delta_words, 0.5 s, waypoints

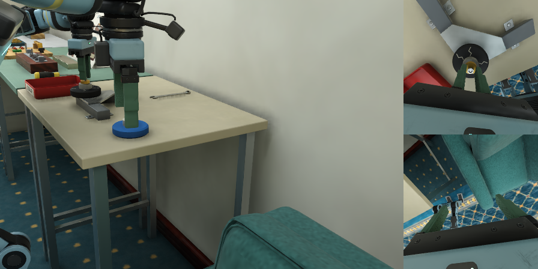R -123 194 636, 0 100 0, 32 0 -95, 110. L -379 276 1280, 0 100 0, -18 0 -98, 20. Base. Camera 380, 1 35 94, 100 -3 0

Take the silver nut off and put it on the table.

R right 0 L away 1 tipaway 0 close 20 B500500500
